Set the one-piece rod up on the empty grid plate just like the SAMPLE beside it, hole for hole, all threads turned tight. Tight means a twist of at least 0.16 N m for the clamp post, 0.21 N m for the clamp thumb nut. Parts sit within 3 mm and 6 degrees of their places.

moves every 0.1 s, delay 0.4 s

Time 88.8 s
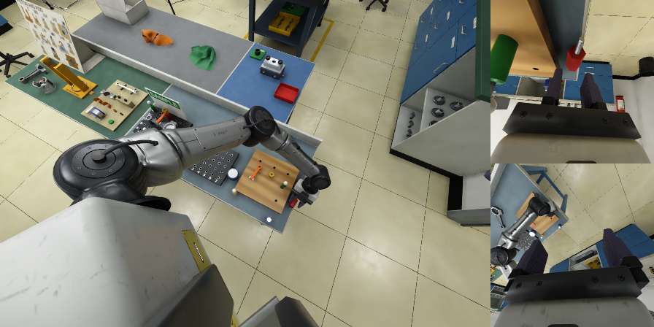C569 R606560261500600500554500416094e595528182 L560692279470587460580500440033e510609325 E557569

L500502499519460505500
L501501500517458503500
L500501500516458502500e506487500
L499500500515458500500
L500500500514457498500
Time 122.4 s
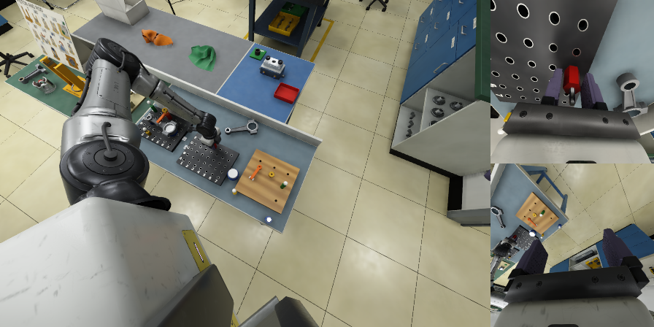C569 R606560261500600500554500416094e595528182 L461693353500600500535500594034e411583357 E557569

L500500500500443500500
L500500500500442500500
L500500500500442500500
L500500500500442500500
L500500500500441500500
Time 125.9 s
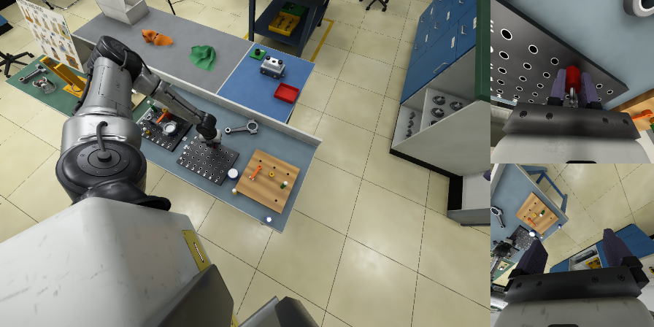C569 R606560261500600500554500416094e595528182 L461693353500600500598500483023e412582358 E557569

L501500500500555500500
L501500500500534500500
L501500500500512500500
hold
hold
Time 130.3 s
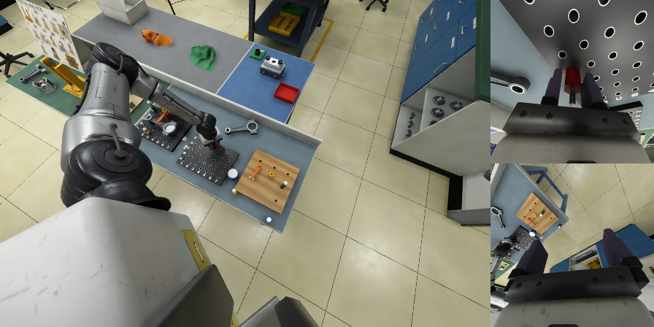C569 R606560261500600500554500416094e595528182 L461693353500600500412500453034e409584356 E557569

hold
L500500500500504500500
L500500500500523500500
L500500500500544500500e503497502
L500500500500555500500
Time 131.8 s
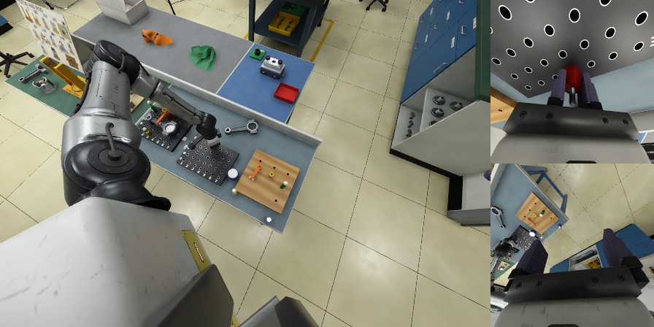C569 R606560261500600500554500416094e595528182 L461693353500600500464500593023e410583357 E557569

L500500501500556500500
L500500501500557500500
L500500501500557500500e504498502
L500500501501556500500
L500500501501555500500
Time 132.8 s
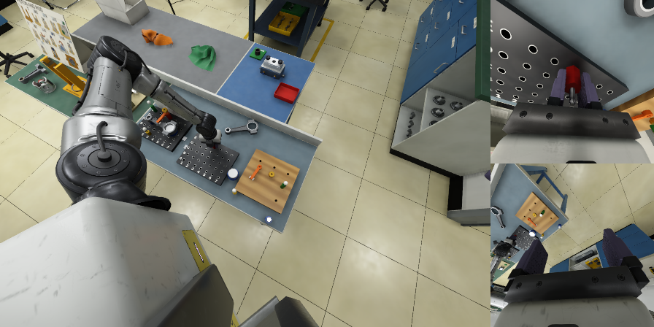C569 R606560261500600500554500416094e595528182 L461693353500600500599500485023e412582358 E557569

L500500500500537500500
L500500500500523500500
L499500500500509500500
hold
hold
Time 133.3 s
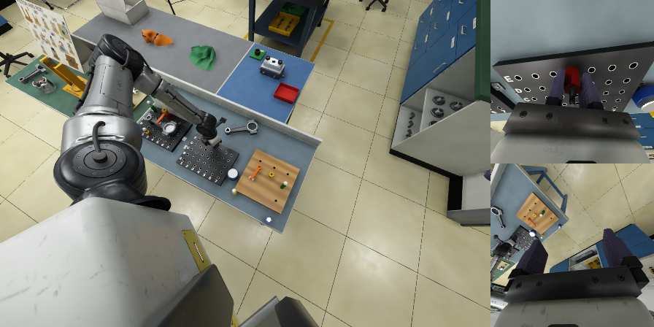C569 R606560262500600500554500416094e595528182 L462693354500600500565500424026e414581359 E557569

hold
L499500500500501500511
hold
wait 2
L501498500
L501488499
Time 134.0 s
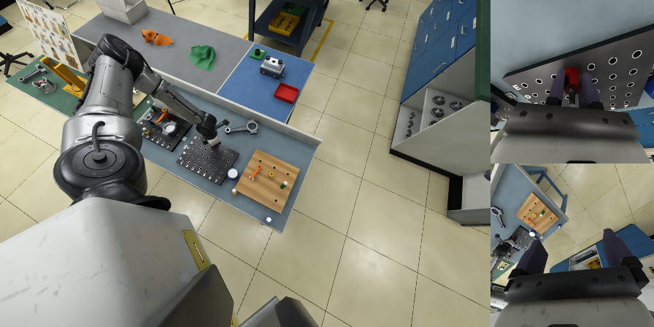C569 R606560261500600500554500416094e595528182 L462693354500600500555500416026e414581359 E557569

L500476499
L500466499
L503462497500500500511
L510469487500498500500
L518481475500495500500
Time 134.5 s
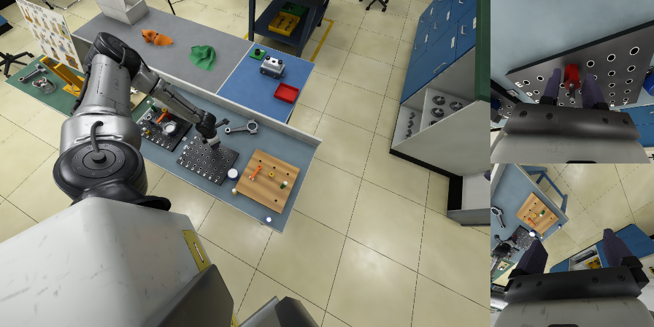C569 R606560261500600500554500416094e595528182 L461690353500600500554500416037e412580358 E557569

L529494462500493500500
L535503454500491500500
L537506450500490500500e547519515
L536506449500490500500
L537506450500490500500
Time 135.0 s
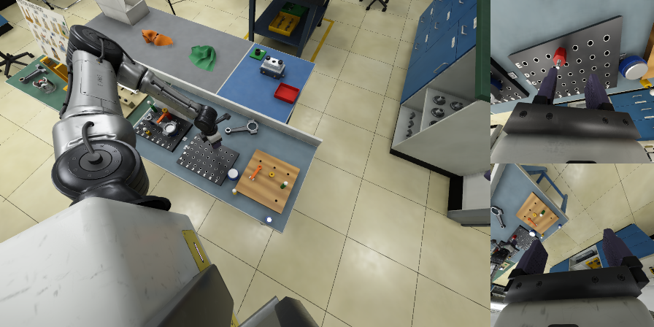C569 R606560261500600500554500416094e595528182 L467675346500600500558500419048e405574356 E557569

L536507450499490500500
L536506450499490499500
L536506450500490499500
L536506450500490500500e559531487
L536506450500491500500
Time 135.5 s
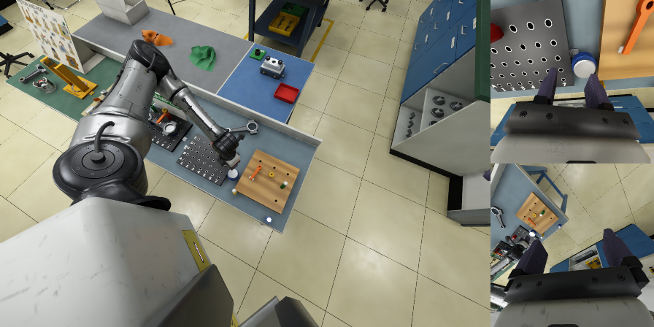C568 R603560260500600500554500416094e592527180 L484678318499600501571501430048e427586361 E557569

L536506451500491500500
L535506450499490500500
L536506450499490500500
L536506451500491500500
L533505455500491500500
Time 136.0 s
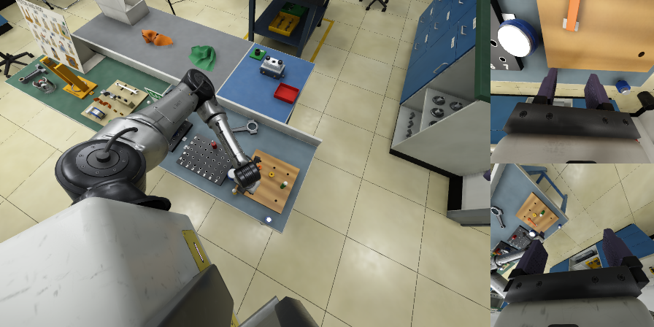C569 R606560262500600500554500416094e595528182 L506682292500600501583500444048e461604356 E557569

L529505460500492500500
L519509473500495500500
L510512486500498499500
L503508497500499499500
L500503500
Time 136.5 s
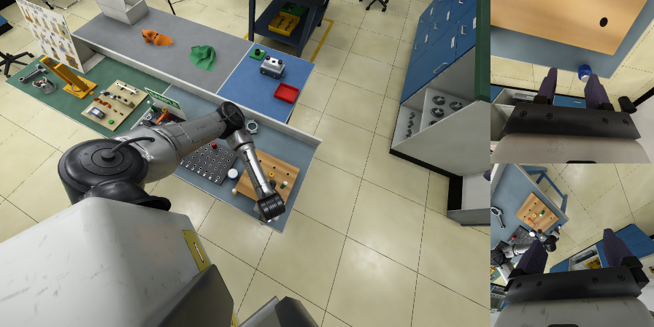C569 R606560261500600500554500416094e595528182 L525685266499600500592501460048e486619338 E557569

hold
hold
L500507500
L500515500
L499520500
L499521500
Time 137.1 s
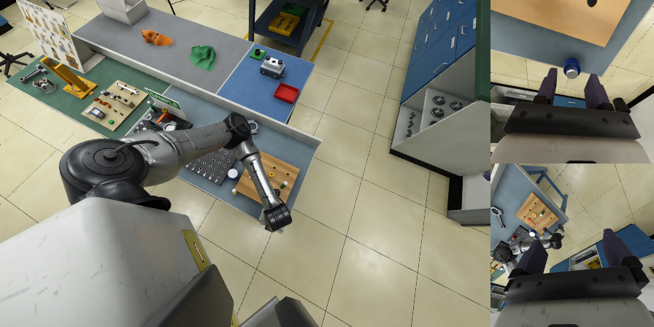C569 R606560261500600500554500416094e595528182 L529688260500600500593500463048e492623330 E557569

L499517500
L500511500
hold
hold
L500500500500500500460
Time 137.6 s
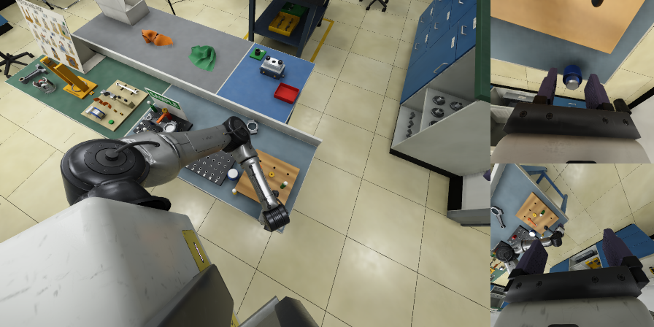C569 R606560261500600500554500416094e595528182 L529696260500600500593500463048e490626328 E557569

L501500500500500500460
L500500500500500500460
L500500500
L500500500500500500461
hold
hold
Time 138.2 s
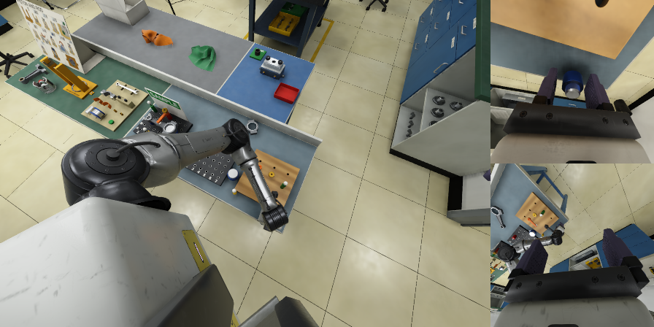C569 R606560261500600500554500416094e595528182 L529699260500600500593500463048e490628327 E557569

hold
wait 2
L500488501
L498475502e504488510
L495464505500499500500
L491460509500498500500
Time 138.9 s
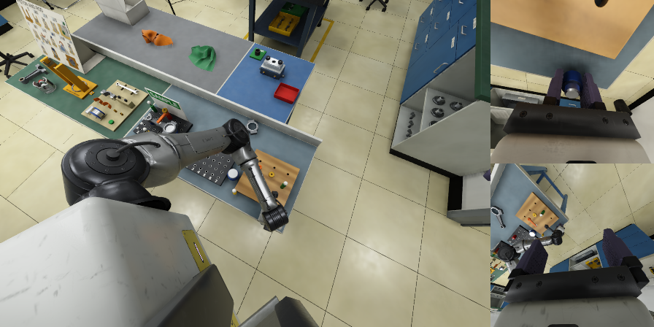C569 R606560261500600500554500416094e595528182 L529699260500600500593500463031e490628327 E557569

L483461516500497501500
L474467524500495501500
L465478534500493500500
L457489541500492500500
L453497544500491500500
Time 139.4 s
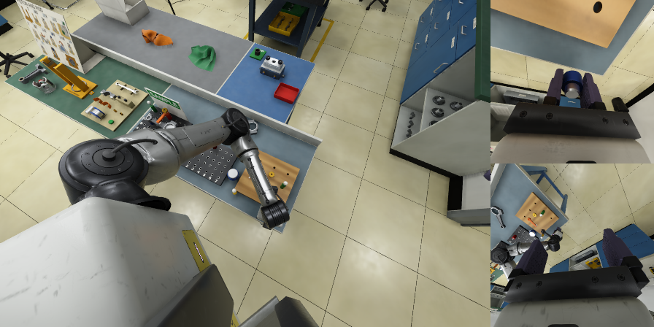C569 R606560261500600500554500416094e595528182 L526683263501600500594499465031e490621333 E557569

L453502544500491501500
L454504543500491501500
L455504543500491500500
L454504543500491500500
L454504544501491500500
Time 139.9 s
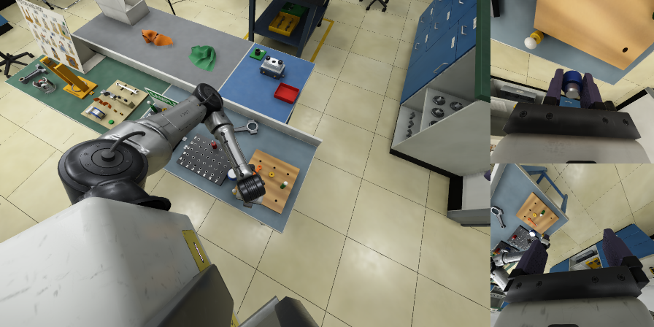C569 R606560261500600500554500416094e595528182 L505675283500600500598500479031e468612351 E557569

L454504544501491500500
L454504544500491500500
L454503544500490500500
L454503544500491500500
L454504544500491501500
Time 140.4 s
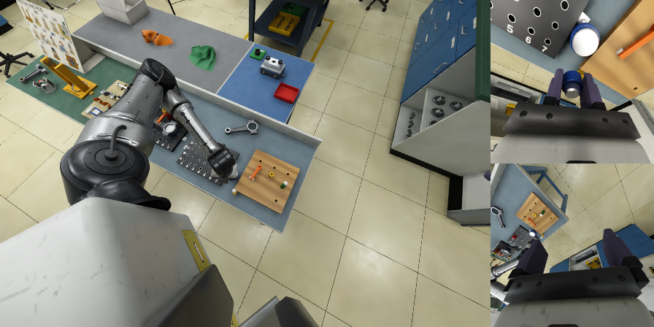C569 R606560261500600500554500416094e595528182 L480677307500600500600500496031e431597359 E557569

L454504543500491501500
L456506542500491500500
L459510539501492500500
L470518529501494500500
L483524517500496500500
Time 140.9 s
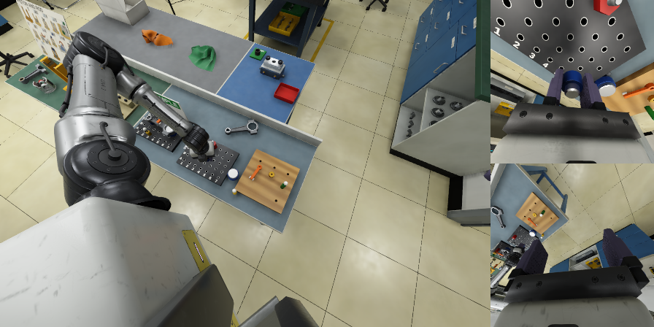C569 R606560261500600500554500416094e595528182 L455679331500600500599500514031e403577354 E557569

L493526508
L497522503
L499513500
hold
hold
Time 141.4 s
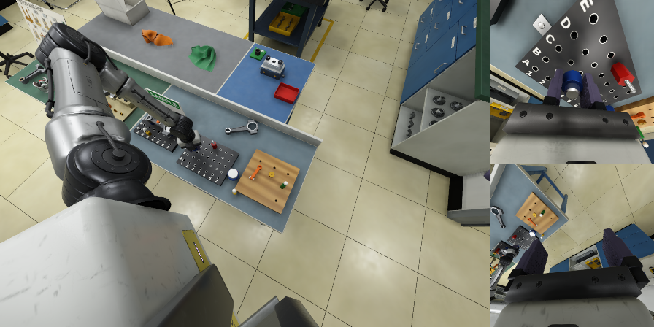C569 R606560261500600500554500416094e595528182 L438688346500600500597500525031e396571351 E557569

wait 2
L500502499
L500504499501500500500
L500506499
L500506500
L500507500
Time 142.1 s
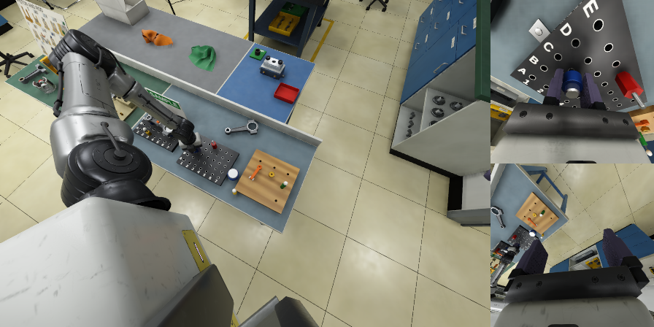C569 R606560261500600500554500416094e595528182 L438693346500600500597500525031e399575353 E557569

L500508500
L500507500
L500505500
L500503500
hold
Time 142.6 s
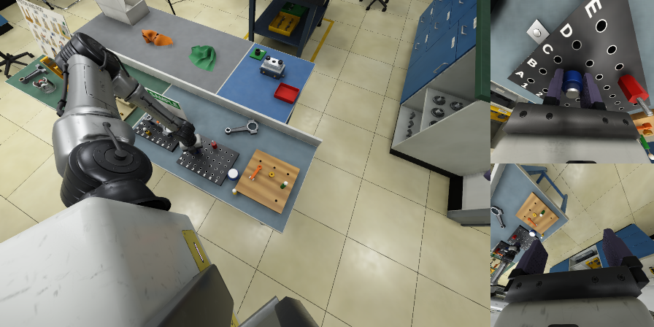C569 R606560261500600500554500416094e595528182 L438696346500600501597500525031e401577353 E557569

hold
L500501500500500500513
hold
hold
hold
hold
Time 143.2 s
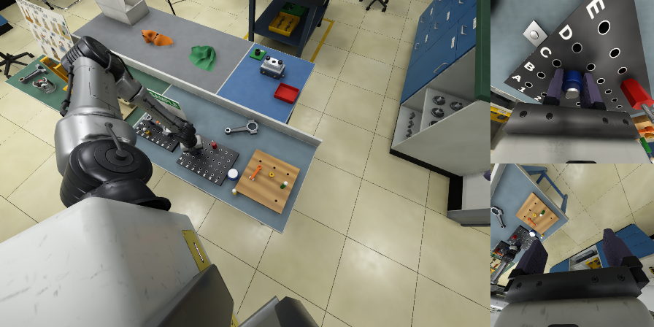C569 R606560261500600500554500416094e595528182 L438698346500600501597500525031e402579353 E557569

hold
L500493500
L500481500
L503473499500498500530
L508474495500496500500
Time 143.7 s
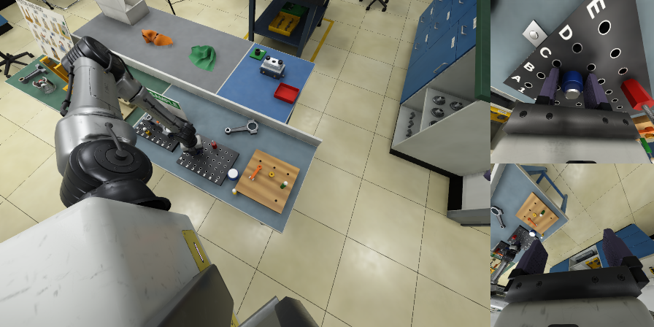C569 R606560261500600500554500416094e595528182 L438698346500600501597500525044e402579354 E557569

L520482487500491500500
L537491476500483500500
L549497469500477499500
L554499465500474499500e535529513
L554499464499473500500
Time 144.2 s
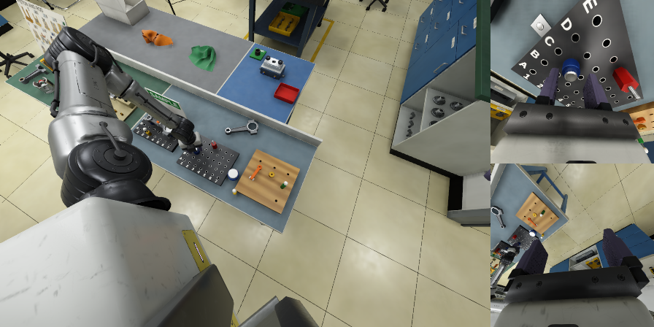C569 R606560261500600500554500416094e595528182 L439689345500600501596500528044e398573352 E557569

L556498465500473500500
L553498465499474500500
L549498467499476500500
L538502475500481500500
L523508485500488500500
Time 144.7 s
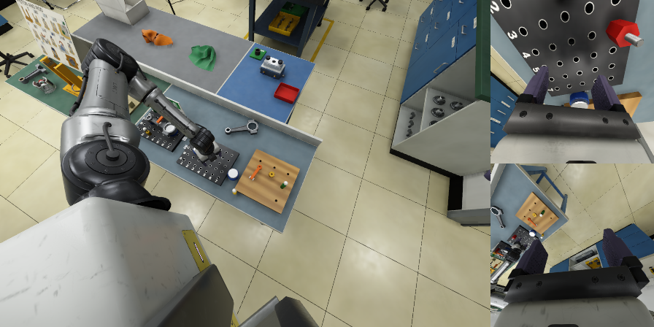C569 R606560261500600500554500416094e595528182 L464686329500600501577500564074e411584357 E557569

L509509494
L502505499500498500500
hold
hold
L499508500
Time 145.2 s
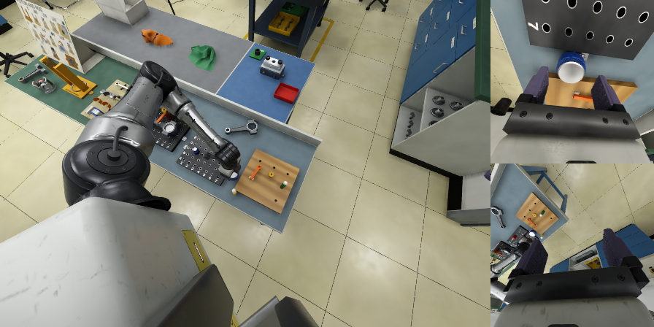C569 R606560261500600500554500416094e595528182 L487687314500600500548500588074e431600358 E557569

L499516500
L500521499e507508498
L500521500
L500517500
L499511500
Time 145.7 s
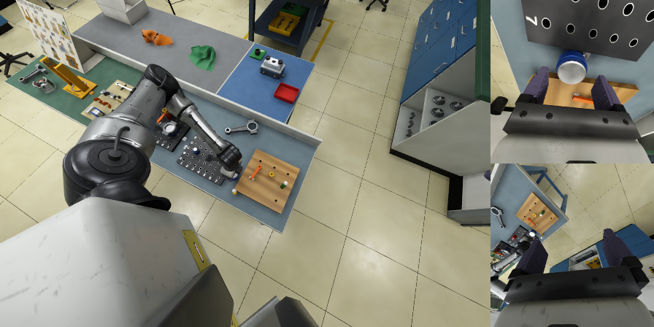C569 R606560262500600500554500416094e595528182 L487689314500600500546500589074e432601358 E557569

L500505500
hold
hold
L500500500500500499460
L500500500500500499460
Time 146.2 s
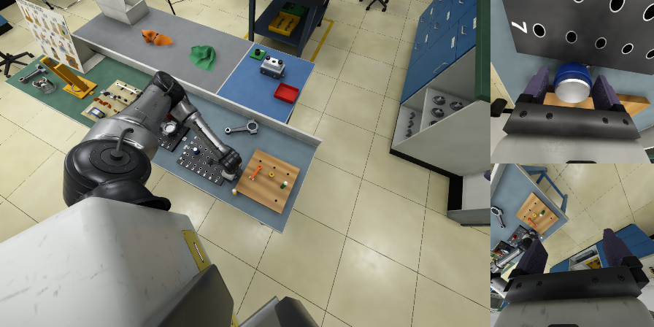C569 R606560261500600500554500416094e595528182 L487699314499600500546500589074e435606356 E557569

L500500500500500500460
hold
hold
L500500500500500500460
L500500500500500500460
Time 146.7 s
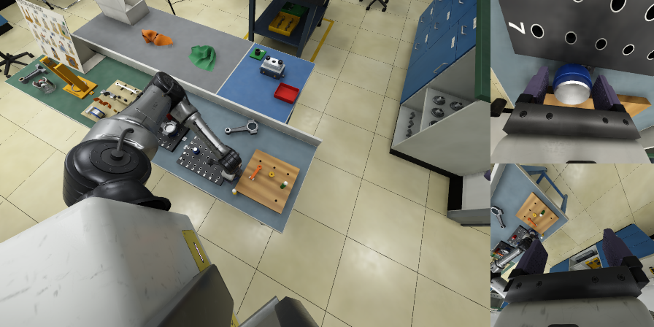C569 R606560261500600500554500416094e595528182 L487699314500600500546500589074e435606356 E557569

L500500500500500500490
L500500500500500500490
L500500500500500500490
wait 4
L498489502
L494478505
L483477516
L471483525
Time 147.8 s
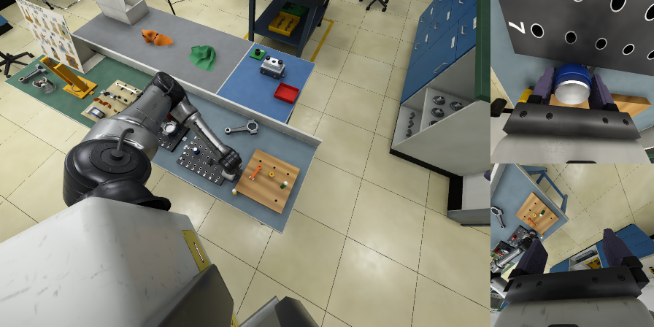C569 R606560261500600500554500416094e595528182 L487699314500600500546500589057e435606356 E557569

L463491531
L463497531
L474504523
L487509512
L496507504
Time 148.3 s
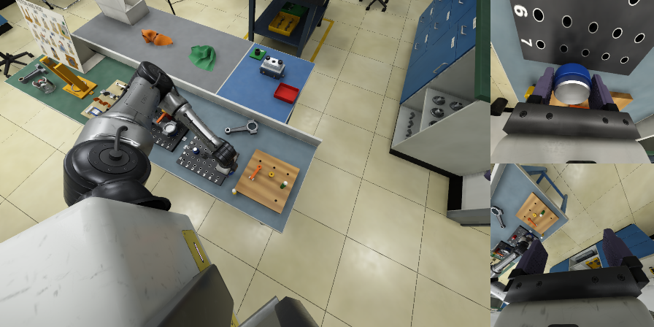C569 R606560261500600500554500416094e595528182 L480691320500600500546500589057e425597358 E557569

hold
hold
hold
L501502500
L501504500
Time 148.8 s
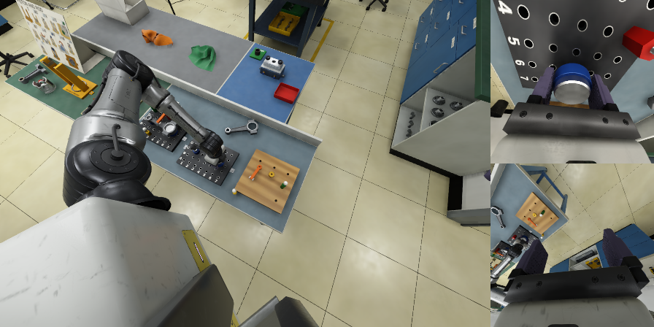C569 R606560261500600500554500416094e595528182 L469693330500600500546500589057e416590357 E557569

L500505500
L500506499
L500507500
L501507500
L500506500
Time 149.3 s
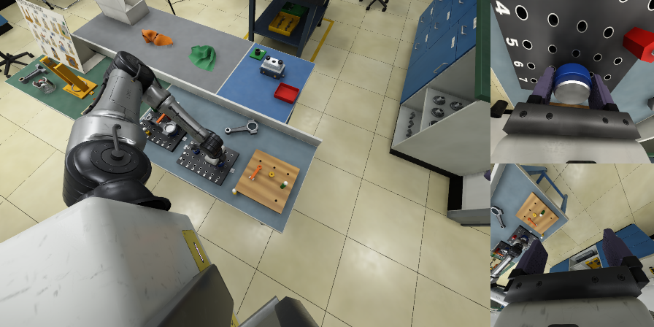C569 R606560261500600500554500416094e595528182 L469694330500600500546500589057e416591357 E557569

L500505500
hold
hold
L500502500500500500513
hold
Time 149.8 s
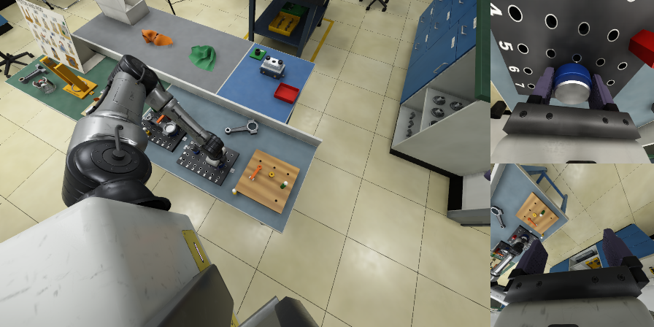C569 R606560261500600500554500416094e595528182 L469698330500600500546500589057e418593357 E557569

hold
hold
hold
hold
L500498500
L500488500
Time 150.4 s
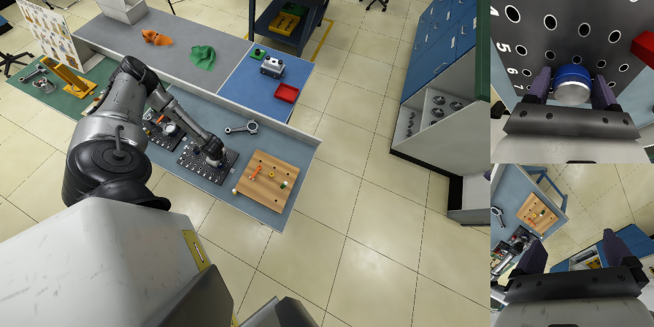C569 R606560261500600500554500416094e595528182 L469699330500600500546500589070e418594357 E557569

L501478501
L502469504500499500500
L504467508500497500477
L510477519500493501500
L518491532500489500500e505492504
L525501542500485500500
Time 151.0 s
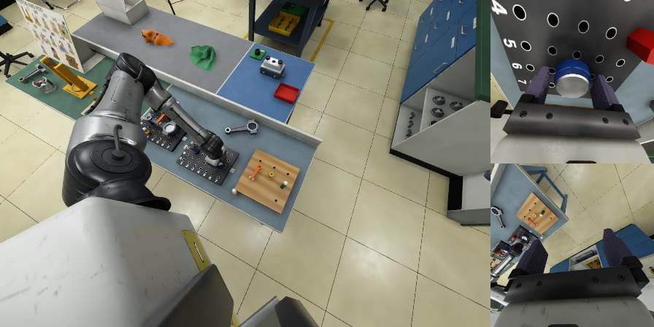C569 R606560261500600500554500416094e595528182 L469694330500600500546500589070e416591357 E557569

L528506549500483500500
L529508551500482500500
L529508551500481500500
L529508551500481500500
L529508551501482499500
